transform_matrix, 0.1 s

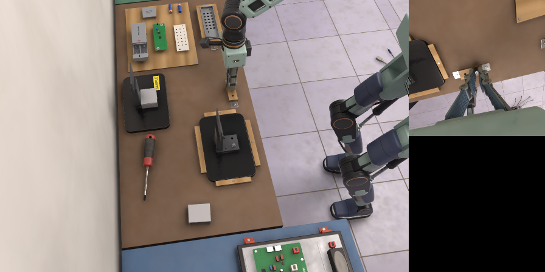R 606 12 838, 0 -1 -100, 15 -99 1, 10. Base. Camera 660 812 1809, 3 -52 -85, -100 -2 -2
matrix: 0.989 0.149 -0.001 0.606 0.149 -0.989 -0.008 0.012 -0.002 0.007 -1.000 0.838; gripper: 0.010
base: 0.000 0.000 0.000

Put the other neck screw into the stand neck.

matrix: 0.989 0.148 -0.001 0.606 0.148 -0.989 -0.008 0.012 -0.003 0.008 -1.000 0.843; gripper: 0.000
